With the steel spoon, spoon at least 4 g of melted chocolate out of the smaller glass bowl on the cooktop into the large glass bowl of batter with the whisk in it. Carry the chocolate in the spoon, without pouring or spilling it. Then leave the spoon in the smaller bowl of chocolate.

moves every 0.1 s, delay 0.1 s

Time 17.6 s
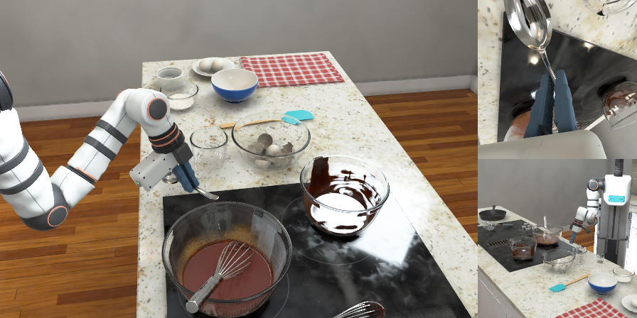C537 R480666435535594500563477574007e416644399

R533478506477451499500
R534478501477451499500
R535478499477451499500
R535479497477451500500
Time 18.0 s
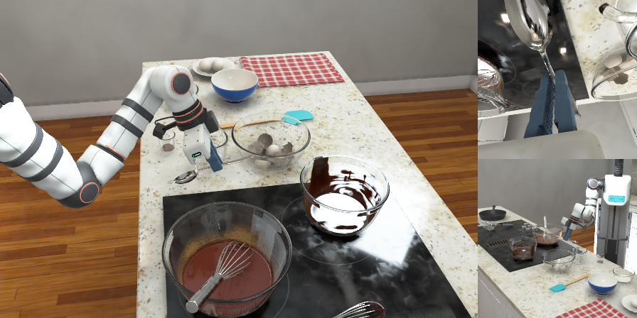C537 R495655442540592495485512598007e430638406

R534479496476451501500
R534481494476452500500
R534483492477453500500
R534485490477453501500
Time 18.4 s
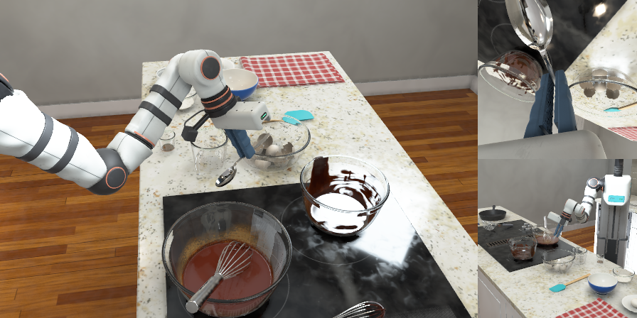C537 R511647440542590493424539551007e443631407

R534487489477454501500
R533489487478455501500
R533490486478456501500
R533491485478456501500
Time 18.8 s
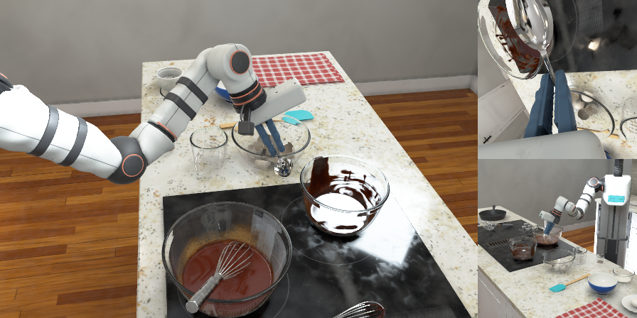C537 R526642436544589492413541474007e453623406

R532492485478457501500
R532491485478458500500
R530491486479460501500
R524493489483468501500
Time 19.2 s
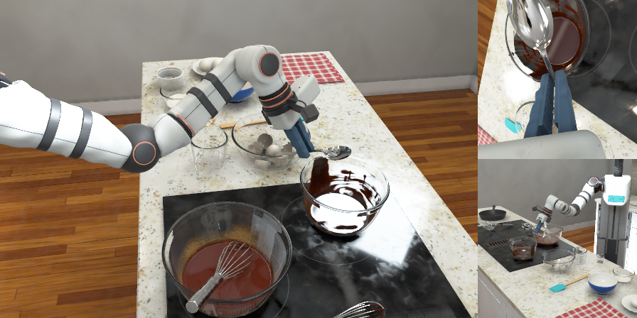C537 R541639430548588492451519415007e459616405

R517495492488478500500
R508496495493488499500
hold
hold
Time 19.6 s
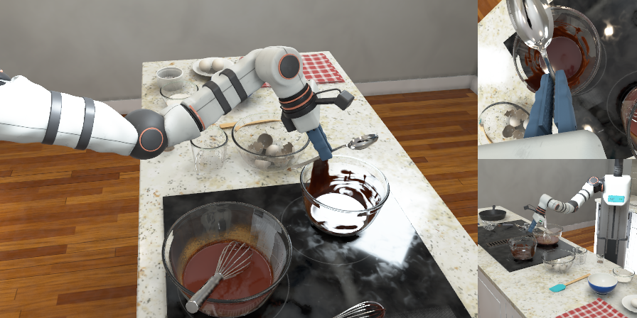C537 R550637427549587492484500401007e463610406

hold
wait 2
R499498499
R498498498
hold
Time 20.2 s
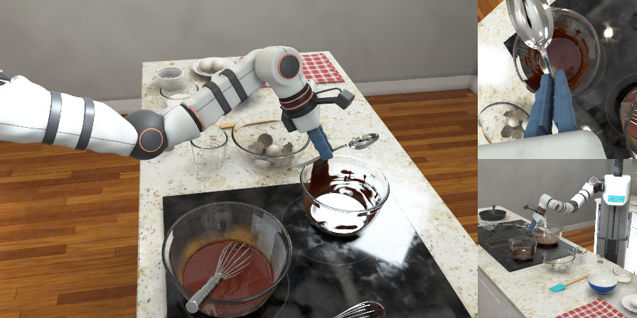C537 R550637427550586492485500401007e463610406

hold
hold
R499503500499501500500
R498507500498501501500
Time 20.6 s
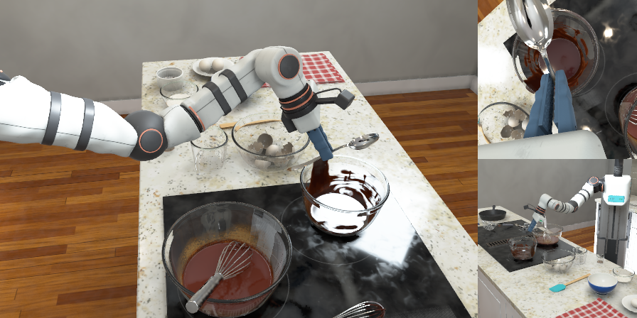C537 R550637426550586492484499401007e463610406

R498508500497501501500
R499508501497501500500
R499508501497501500500
R498508500497500500500
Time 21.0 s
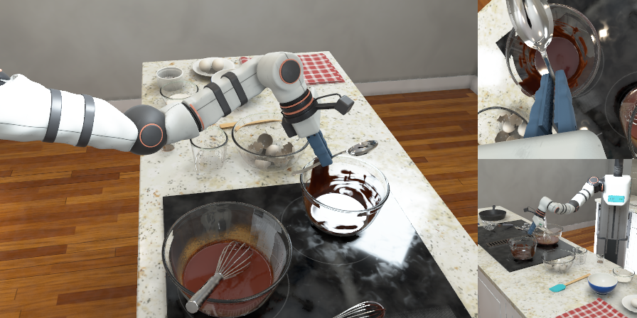C537 R550642427548587487482495402007e462609409

R500508500498500498500
R502508499498501497500
R503509499498500495500
R504509499499500493500
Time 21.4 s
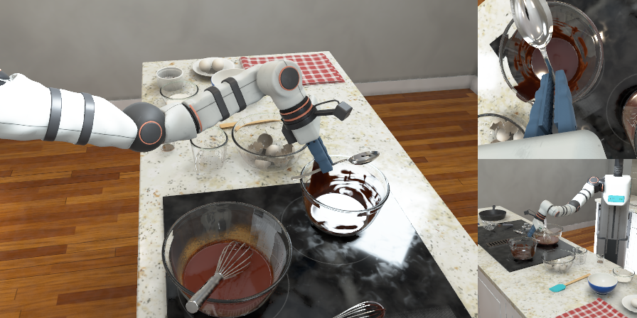C537 R551646426550585483481492402007e462609410

R504510499499500493500
R502511499499500493500
R500511499499500493500
R499510499499500493500
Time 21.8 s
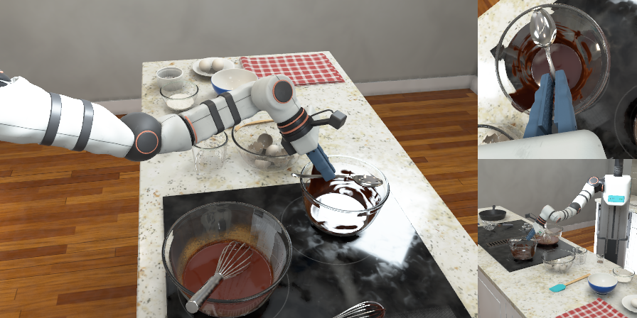C537 R553651426559579482480492402008e460613409

R498510500499500493500
R497509500499500494500
R497504500
hold
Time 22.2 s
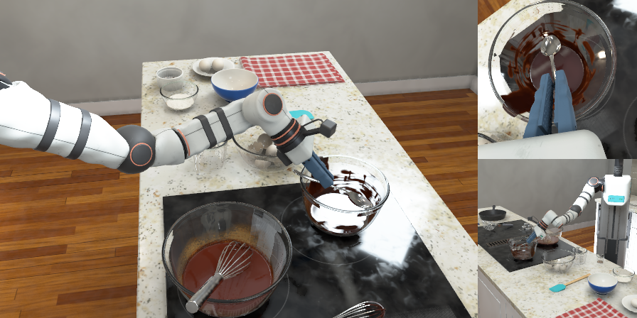C537 R553655426565574481479493402008e456619407

R499499500
hold
hold
R494496498501496504500
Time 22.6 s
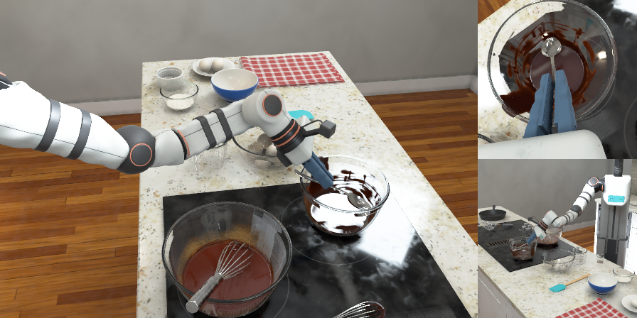C537 R553655426565573481480493402008e456619407

R489494497502492509500
R486493496502490513500
R486491497502489516500
R487492498501488517500
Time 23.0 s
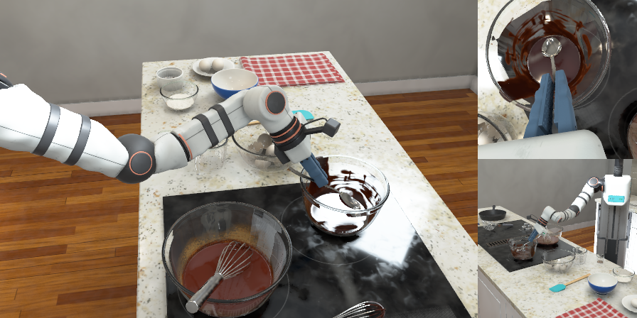C537 R548653425556583490493493400008e457620402

R488494499501489517500
R493498499500493513500
R497502499500496509500
R499503500500498506500
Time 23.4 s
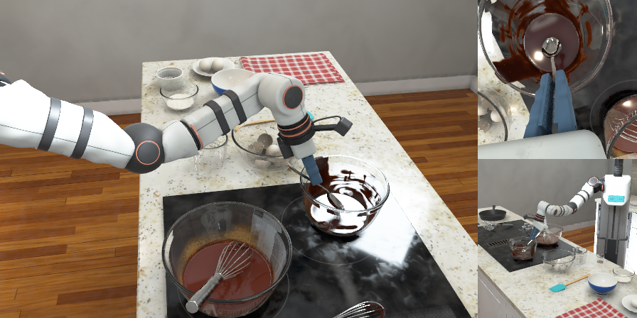C537 R545652425537593497508494401008e462614402

R500503500500500503500
R500503500500500502500
R500502500500500502500
R499501500
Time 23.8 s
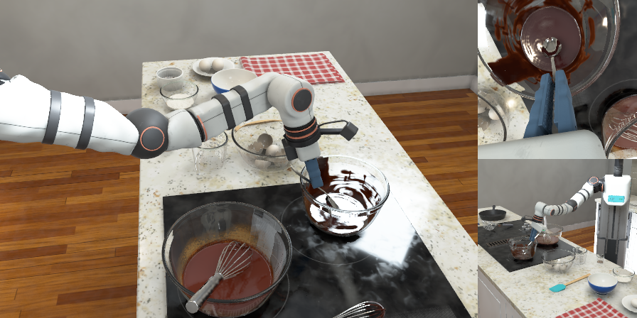C537 R546654425532595497510494401008e464609405

R499501500
R499501499500500501500
R499501500
R498501500500500501500
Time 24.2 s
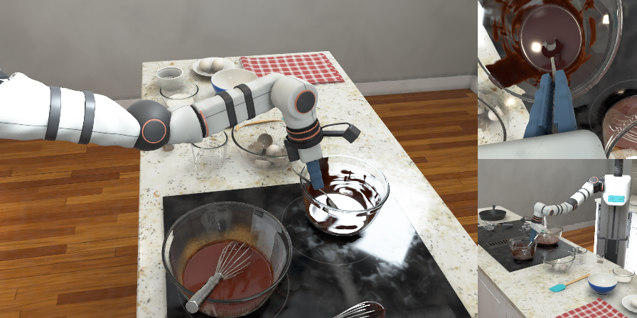C537 R547655425530595497510494401008e465606407

R498500500
R499500500
R501501499500500499500
R512507499500500490500
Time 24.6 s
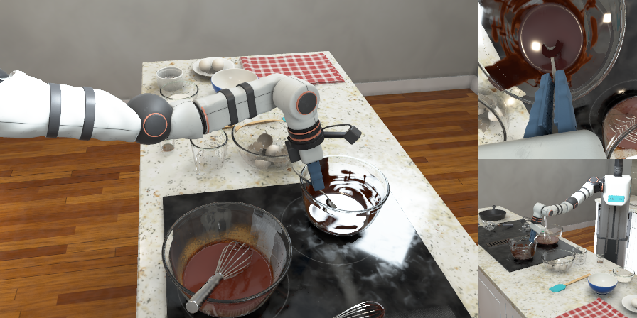C537 R547656425529596497510494401008e465603409

R522510500501500481500
R517505500501500482500
R507498500500499487500
R502494500500499489500
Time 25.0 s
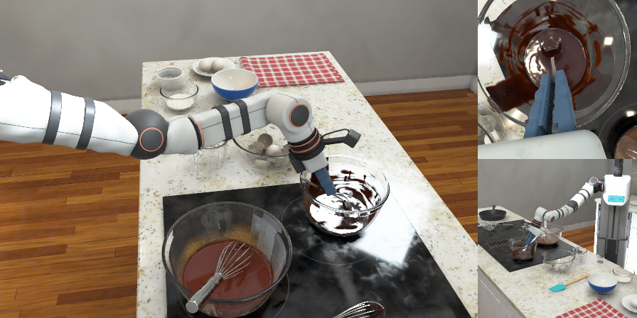C537 R554659425549587498508493401008e463610406

R500492499501500488500
R498484499501500480500
R496475499500500471500
R490470499500500467500
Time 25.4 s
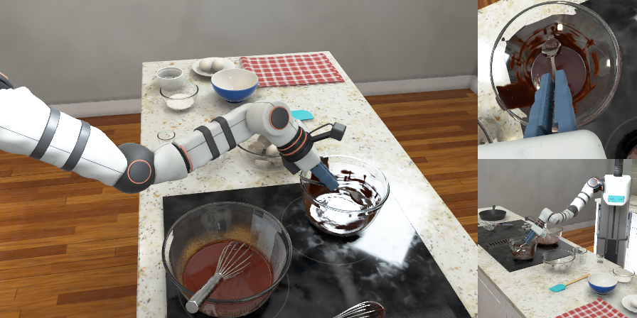C537 R555654425570572499507492401008e458621397

R485470500501500469500
R485475501501500475500
R488482501500500482500
R492489501500500488500
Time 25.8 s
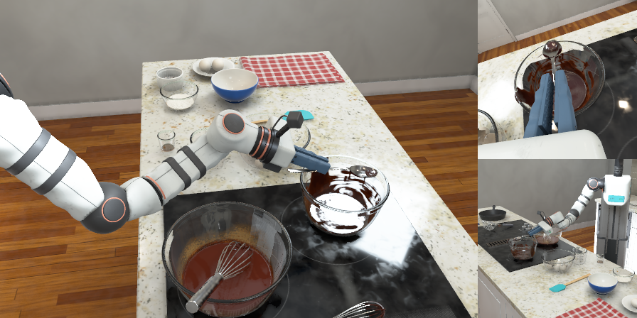C537 R549642425593537500503492400008e447632384

R495494500500500493500
R497497500
R498498500
R498499500500500499500
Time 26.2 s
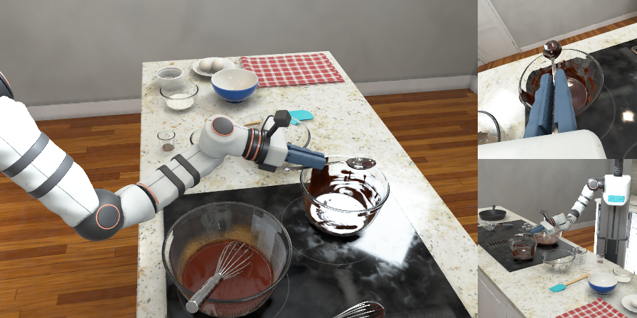C537 R547640425596529500503492400008e445634382

R499499500
hold
hold
hold
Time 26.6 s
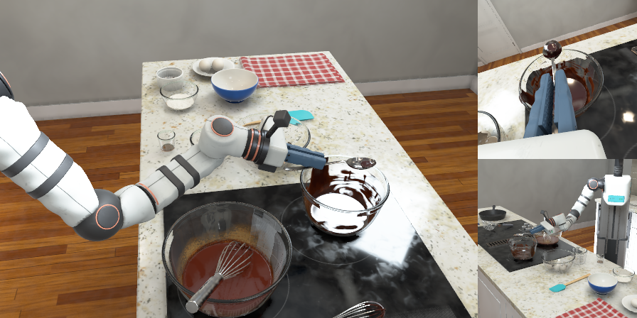C537 R547640425596529500503492400008e445634382

hold
hold
hold
R488498495500504500500
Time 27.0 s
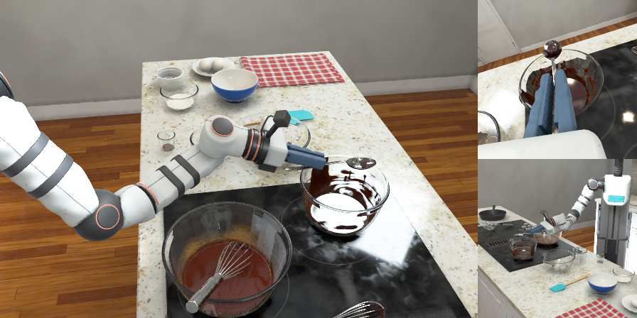C537 R547640425596529500503492400008e445634382

R476496490500510500500
R465495485500515500500
R457494482500519499500
R453494479499521499500
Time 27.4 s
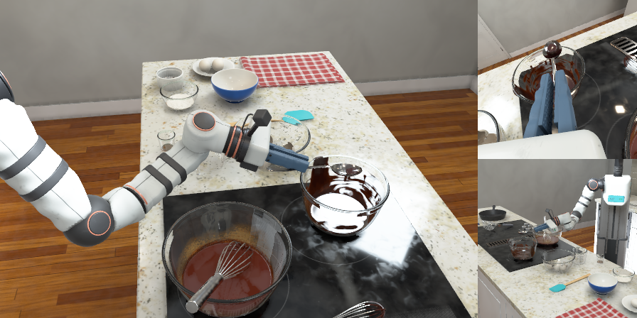C537 R536638420594529485486492401008e440637381

R452494477499522500500
R453493476500523500500
R453493475500524500500
R453494474500525500500
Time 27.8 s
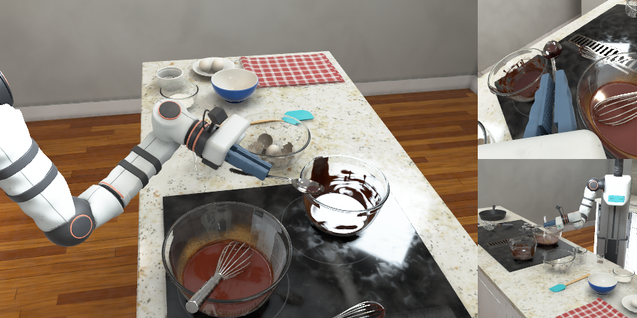C537 R516635409585529455456493411008e430641385

R455495474502525499500
R466499480511519496500
R479503487521512493500
R489507492526508490500
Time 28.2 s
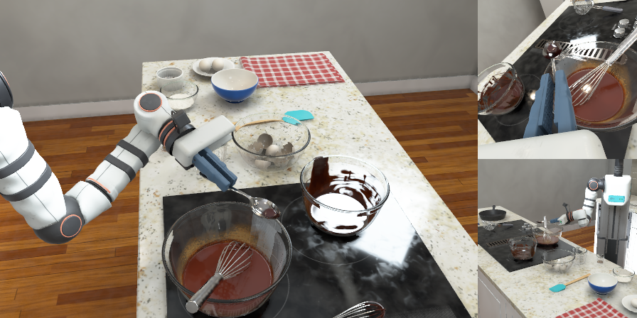C537 R499634399569533436431505428008e424643388

R496509495528505489500
R498509497528505489500
R498509498527506489500
R499510498527507489500
